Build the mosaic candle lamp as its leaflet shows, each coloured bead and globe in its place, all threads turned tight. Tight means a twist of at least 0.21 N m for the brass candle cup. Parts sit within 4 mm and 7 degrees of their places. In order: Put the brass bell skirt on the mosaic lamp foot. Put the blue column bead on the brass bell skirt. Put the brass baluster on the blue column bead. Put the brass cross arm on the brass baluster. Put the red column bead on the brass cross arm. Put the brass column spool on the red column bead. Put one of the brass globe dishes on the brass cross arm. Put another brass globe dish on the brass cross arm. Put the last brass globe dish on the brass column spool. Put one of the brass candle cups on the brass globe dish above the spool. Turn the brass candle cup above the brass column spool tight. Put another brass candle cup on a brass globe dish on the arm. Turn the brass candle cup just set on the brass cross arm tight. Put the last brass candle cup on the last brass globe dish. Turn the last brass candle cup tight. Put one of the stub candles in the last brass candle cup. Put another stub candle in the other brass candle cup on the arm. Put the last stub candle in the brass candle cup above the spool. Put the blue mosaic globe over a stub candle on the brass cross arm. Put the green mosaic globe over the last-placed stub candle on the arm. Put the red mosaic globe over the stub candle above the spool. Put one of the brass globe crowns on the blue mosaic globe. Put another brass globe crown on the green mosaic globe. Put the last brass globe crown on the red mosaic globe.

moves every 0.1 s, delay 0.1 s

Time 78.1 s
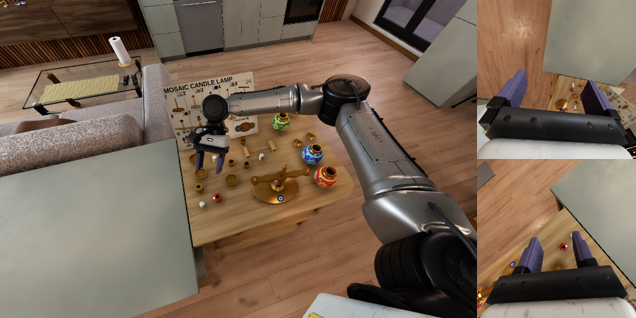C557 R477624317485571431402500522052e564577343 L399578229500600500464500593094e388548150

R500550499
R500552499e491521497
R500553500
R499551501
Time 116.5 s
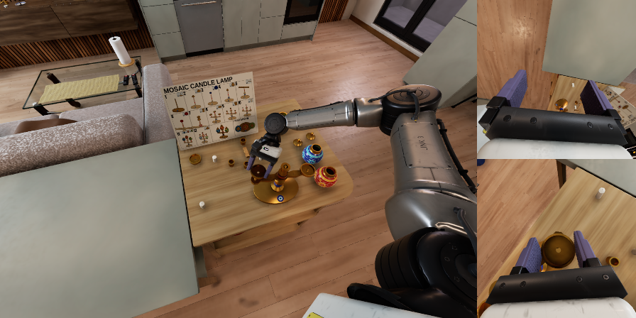C557 R515644326467571438411500547057e602577335 L399578229500600500464500593094e388548150

R496503491
R499504497
R500505500
R500505500
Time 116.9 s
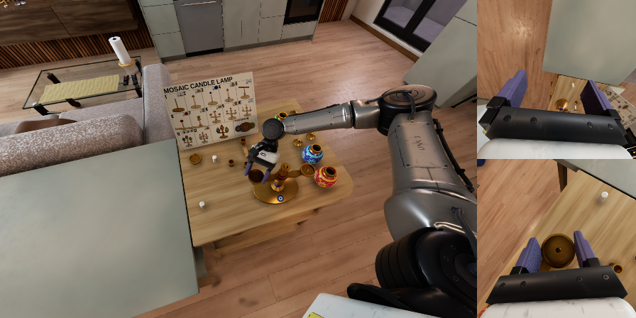C557 R514646323468571437411500546057e601577335 L399578229500600500464500593094e388548150

R500504500
R500505501
R500507501
R500508501
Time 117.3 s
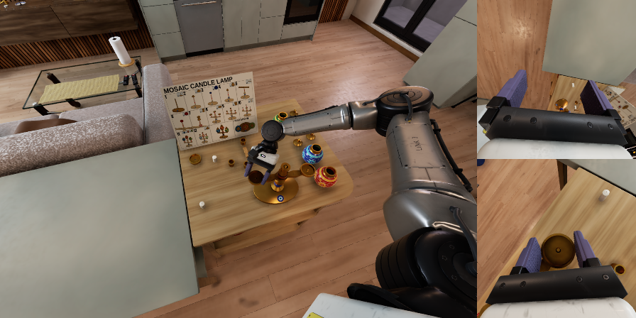C557 R514648323468571437411500547057e600578336 L399578229500600500464500593094e388548150

R500507501
R500504501
hold
hold
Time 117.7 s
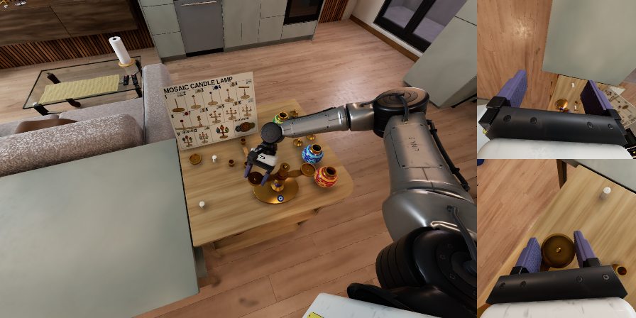C557 R514650324467571437412500547057e599579336 L399578229500600500464500593094e388548150

hold
hold
R500500500501500500521
hold
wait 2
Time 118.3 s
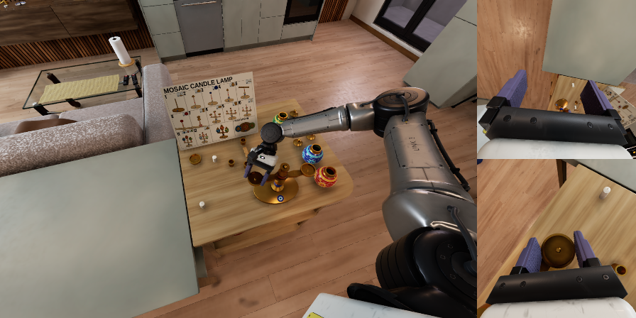C557 R514650324467571438412500547057e600579336 L399578229500600500464500593094e388548150

hold
hold
hold
hold
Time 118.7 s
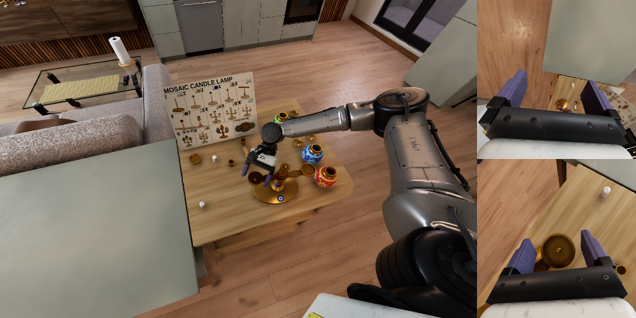C557 R514650324467571438412500547078e600579336 L399578229500600500464500593094e388548150

R501496501
R502489504
R498483510500502500500
R490479517500505500500
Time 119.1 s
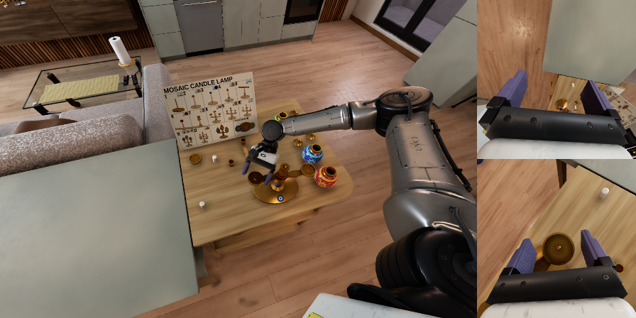C557 R514646326467571438412500548078e601578336 L399578229500600500464500593094e388548150

R476483522500510500500
R462492525500515500500
R454501526499518500500e469502511
R452507527500519501500e465504511
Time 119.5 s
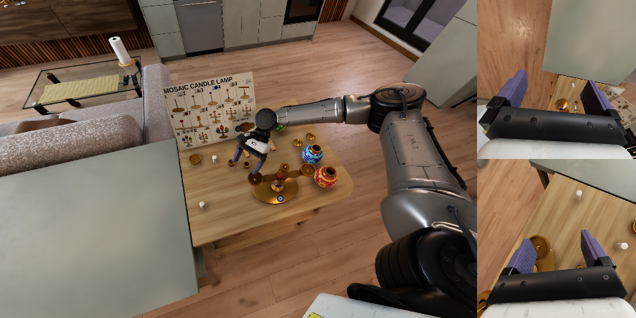C557 R500642336456571446423501564078e592578339 L399578229500600500464500593094e388548150

R453512527500519501500e465507509
R455518527500519500500
R455521526501519500500
R455524526501519500500
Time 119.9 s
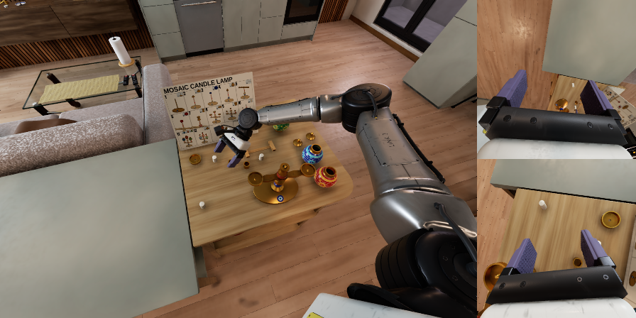C557 R480649347442571460443501582078e577582342 L399579229500600500464500593094e388548150

R456524526500519500500
R456525526500520501500e457514500
R456525526501520501500e457513497
R457524527501519500500
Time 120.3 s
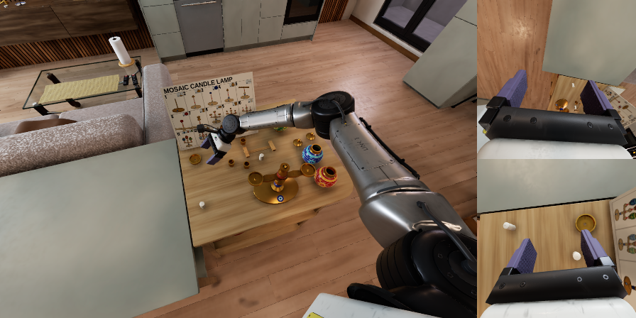C557 R463658357434571475465501594078e564587342 L399579229500600500464500593094e388548150

R459523525501518500500
R464521522501517500500
R472516517501513500500
R481512512501509500500
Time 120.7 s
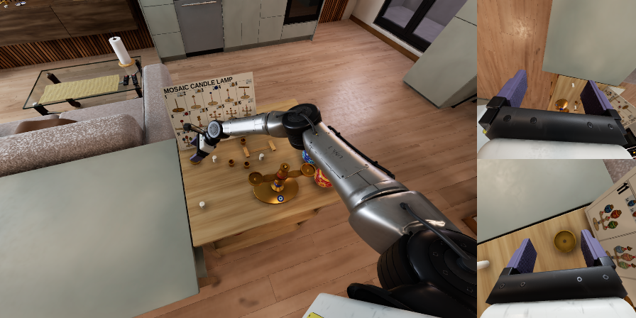C557 R446668367430571493491501600078e542596337 L399579229500600500464500593094e388548150

R490506507501505500500
hold
R500501501
hold
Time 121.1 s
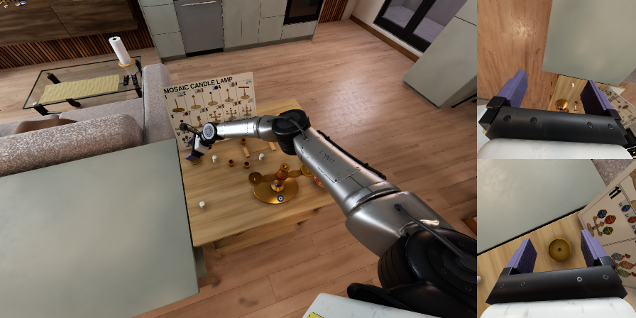C557 R443669369429571497495500600078e538597336 L399579229500600500464500593094e388548150

hold
hold
hold
R500508499
R500516498
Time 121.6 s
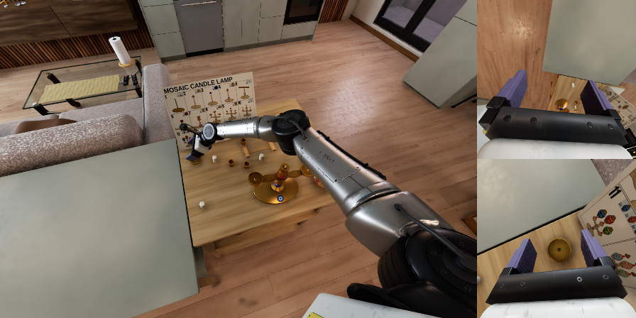C557 R443669369429571497495500600078e538597335 L399579229500600500464500593094e388548150

R500525497
R500528497
R500524498
R500516500500501500500
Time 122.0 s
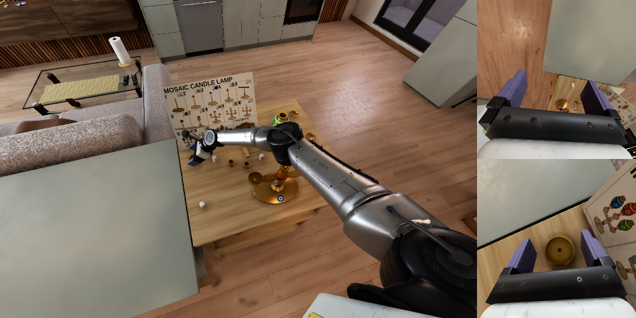C557 R443681368429571497495500600078e534607330 L399579229500600500464500593094e388548150

R500508501
R501503501
hold
R500500500500500500460
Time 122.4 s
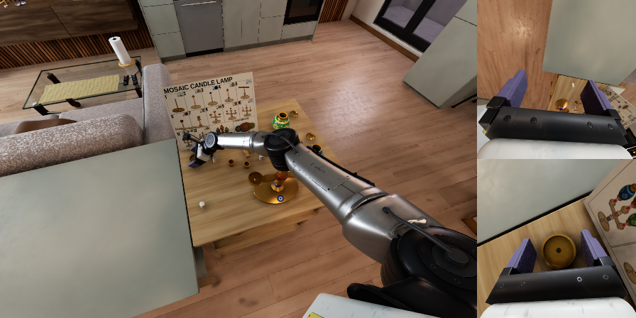C557 R443683368429571497496500600078e533609329 L399579229500600500464500593094e388548150

R500500500500500500460
R500500500500500500460
hold
R500500500500500500460
R500500500500500500460
R500500500500500500460
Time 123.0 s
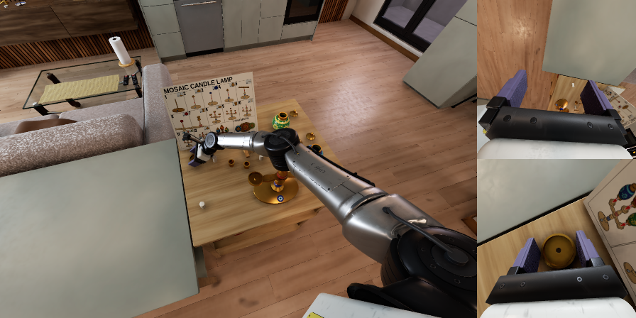C557 R443683368429571497496500600058e534609329 L399579229500600500464500593094e388548150

R500500500500500500490
R500500500500500500490
R500500500500500500490
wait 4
R500492500
R501482499500499500500
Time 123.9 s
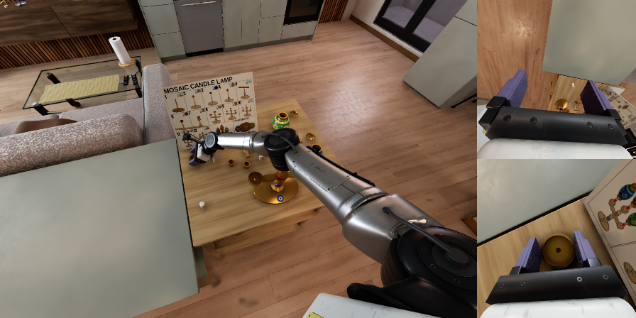C557 R443682368429571497496500600057e534608330 L399579229500600500464500593094e388548150

R507469499500497500500
R515462496500494500500
R529465491500489500500
R541473487499484500500
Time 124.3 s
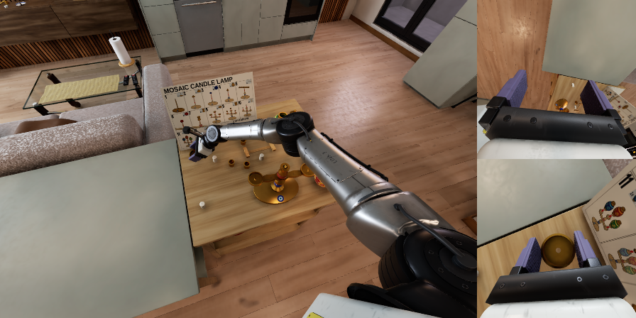C557 R450668366430571491487499599057e546597338 L399579229500600500464500593094e388548150

R548477485499481500500
R550478484500481500500
R549478484500481500500
R549478484499480500500e543485501
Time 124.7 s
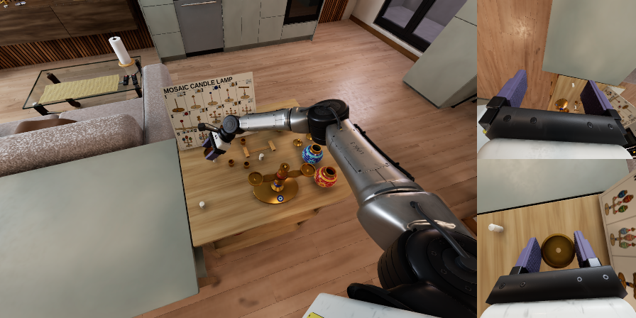C557 R470659360435571473462499592057e567591341 L399579229500600500464500593094e388548150

R550478484499480500500e541485499
R550478485499480500500e538487497
R551478484499480500500e537488495
R550479484499480500500e535486494
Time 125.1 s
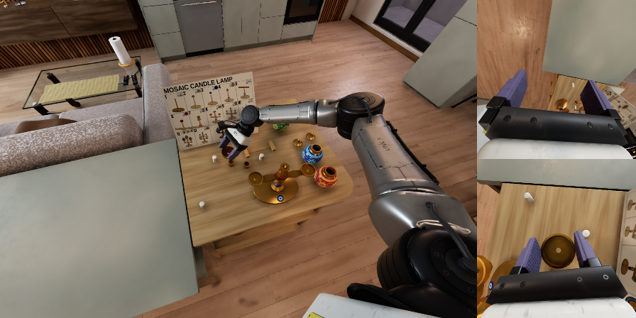C557 R492649353445571456437500578057e584585340 L399578229500600500464500593094e388548150

R550479485500480500500
R551478486500480500500
R551478485499481500500
R551478485499481500500
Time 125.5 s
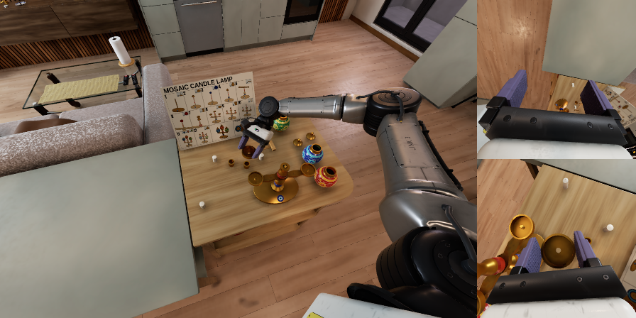C557 R513640347460571442418500557057e599579336 L399578229500600500464500593094e388548150

R551478486499480500500
R550479486500480500500
R546480487500482500500
R540483489499485499500
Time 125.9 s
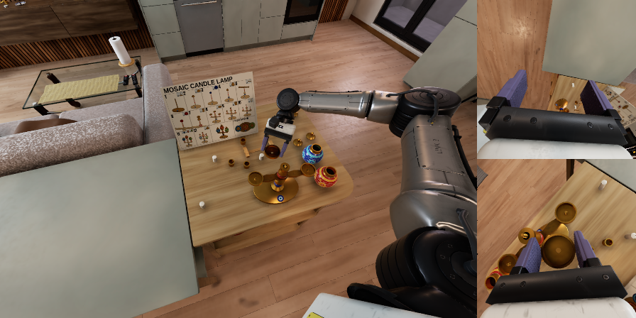C557 R534631341476571434406499533057e612575330 L399578229500600500464500593094e388548150

R529488493499489499500
R518492496499493500500
R508496498500496500500
hold
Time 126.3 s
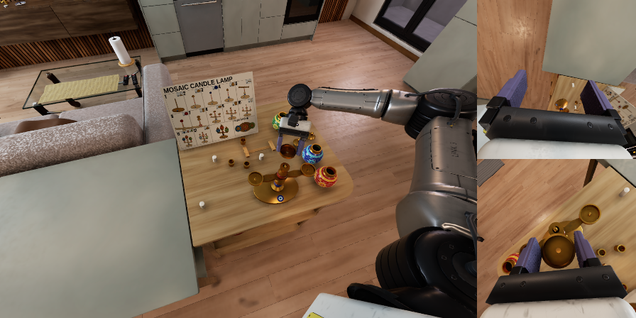C557 R543627339484571431403500523057e616574328 L399578229500600500464500593094e388548150

hold
hold
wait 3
R499500493
R497501486
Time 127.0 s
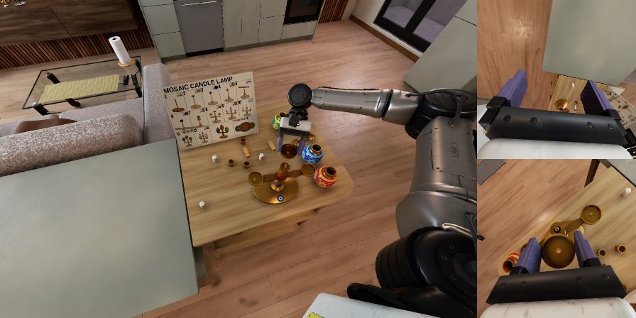C557 R543627339485571431402500522057e616573327 L399578229500600500464500593094e388548150

R496502479
R495503478
R496503482
R497503489
